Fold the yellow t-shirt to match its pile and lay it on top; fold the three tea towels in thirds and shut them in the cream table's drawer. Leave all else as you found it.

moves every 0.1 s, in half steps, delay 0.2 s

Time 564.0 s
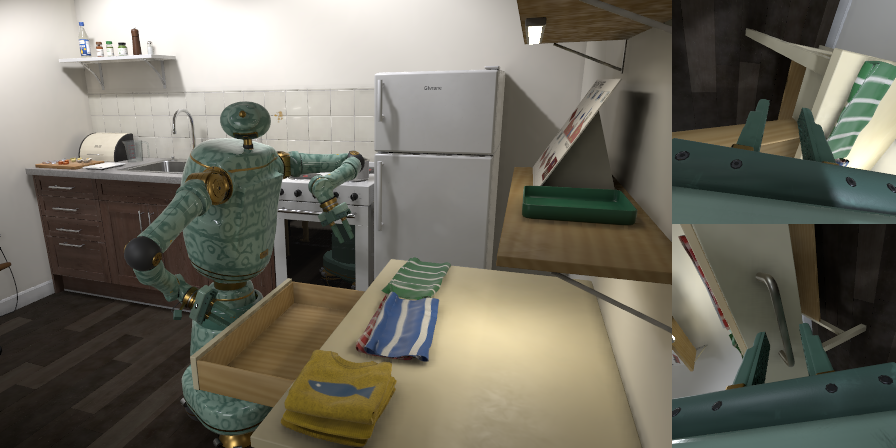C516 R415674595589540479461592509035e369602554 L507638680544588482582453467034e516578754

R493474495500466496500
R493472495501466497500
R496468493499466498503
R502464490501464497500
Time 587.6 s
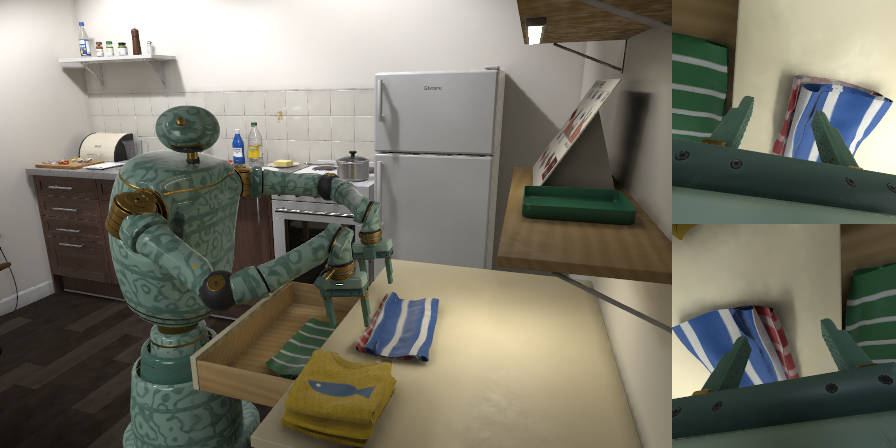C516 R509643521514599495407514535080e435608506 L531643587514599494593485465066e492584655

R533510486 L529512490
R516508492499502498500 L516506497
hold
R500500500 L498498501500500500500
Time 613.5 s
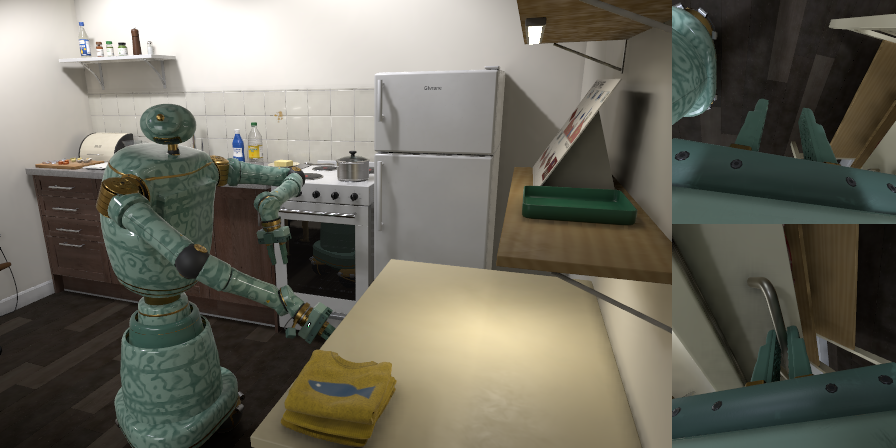C516 R504679562581550470453587517010e401613560 L446653661516598494592482464036e455590734

R514500497
R518500496
hold
hold
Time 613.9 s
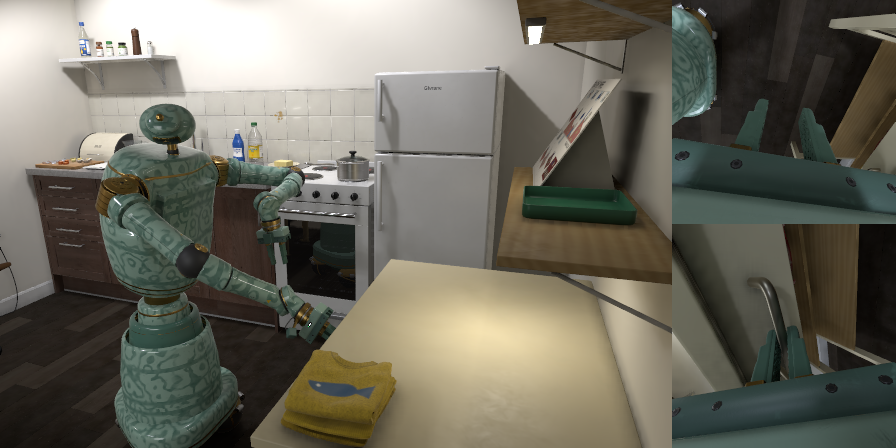C516 R504679562581550470453586518010e401613560 L445653661517598494592482464036e455590734

hold
R510502497
R504502500499500498522
R503500501
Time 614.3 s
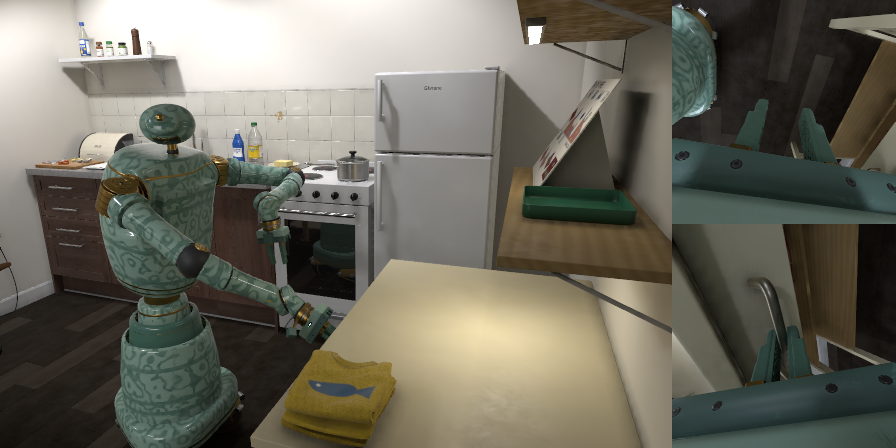C516 R504679562581550469453586518010e401613560 L446653661516598494592482464036e455590734

hold
hold
R494498501
R485492505e496490482
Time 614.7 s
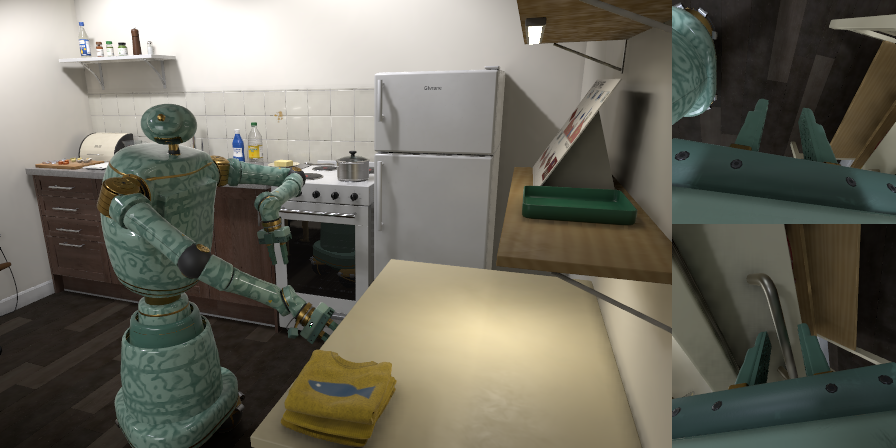C516 R505679562581550469453587517032e401613560 L446653661516598494592483464036e455590734

R469482510500500500510
R456472515
R445468520501500502515
R438462524
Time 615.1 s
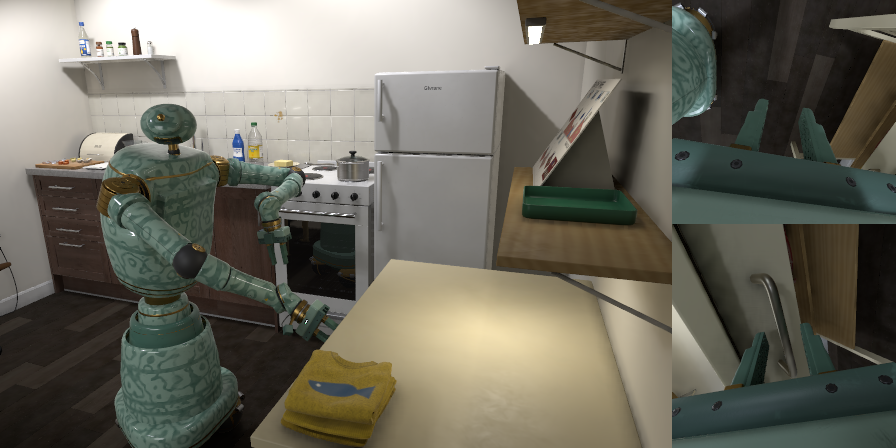C516 R499675564581550469453587517042e398611553 L446653661516598494592483464036e455590734

R430456525500500500508e466488450
R430458525e467490456
R435460523e471494463
R461474515e481498480
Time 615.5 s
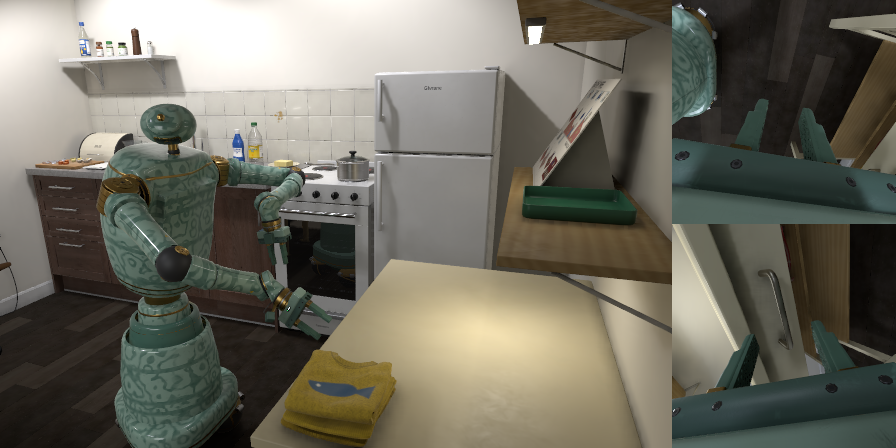C516 R485667569581550470453587517060e391609543 L446653661516598494592483464036e455590734

R487490504e495498494
hold
hold
R498498501
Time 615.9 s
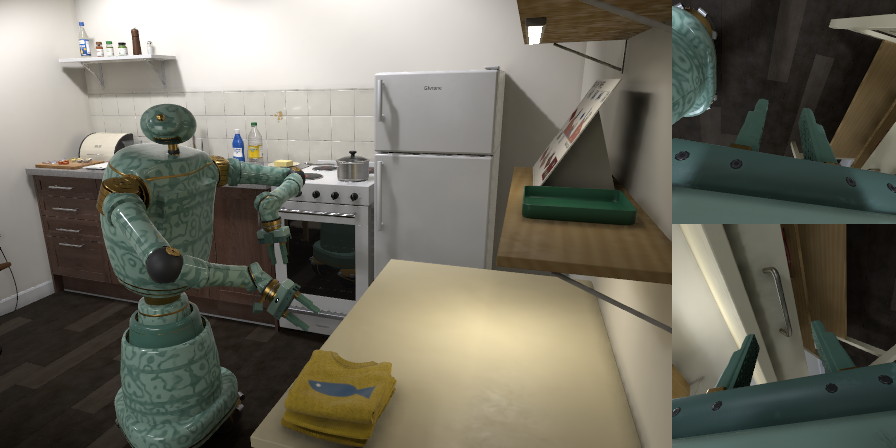C516 R480664571581550469453587517060e389608540 L446653661516598494592483464036e455590734

R498498501
hold
hold
hold
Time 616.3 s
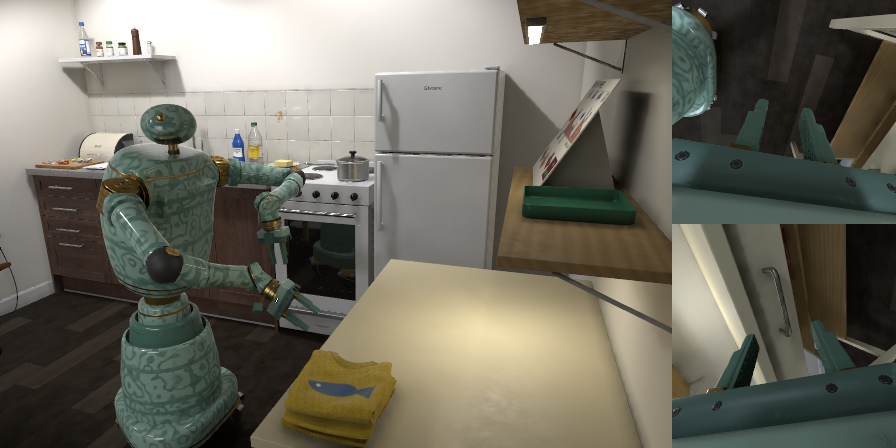C516 R480664571581550469453587517060e389608540 L446653661516598494592483464036e455590734

hold
hold
hold
hold
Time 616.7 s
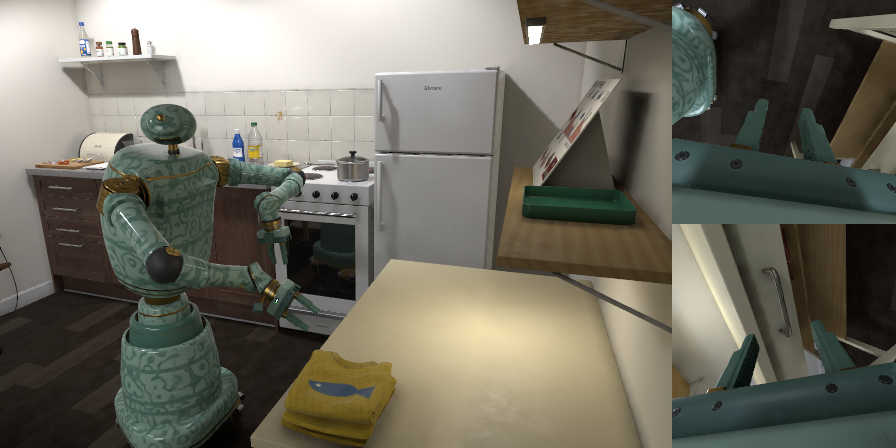C516 R480664571581550469453587517060e389608540 L446653661516598494592483464036e455590734

hold
hold
hold
hold
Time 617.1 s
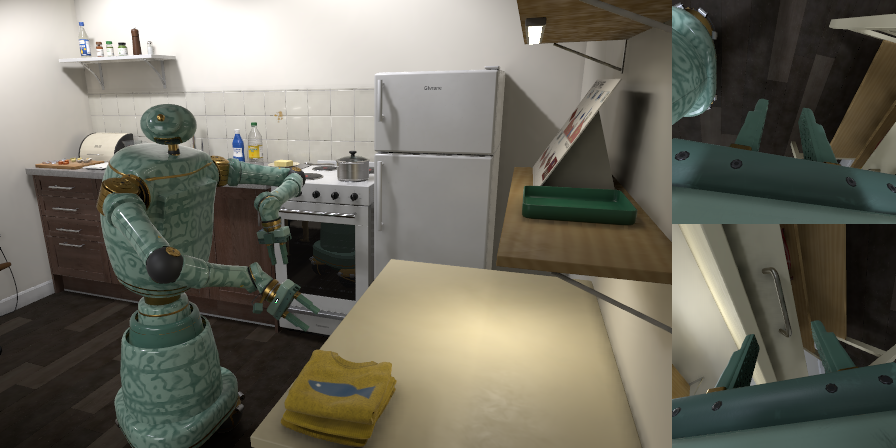C516 R480664571581550469453587517060e389608540 L446653661516598494592483464036e455590734

done
